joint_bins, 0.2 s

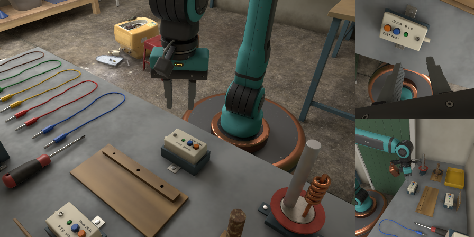R joints 10 -7 108 0 79 155, 576 -88 134, 0 0 -100, 27 -96 0, 36. Camera 1032 87 497, -71 -29 -64, -36 93 -1

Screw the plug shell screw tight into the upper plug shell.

128 125 128 128 131 128 100
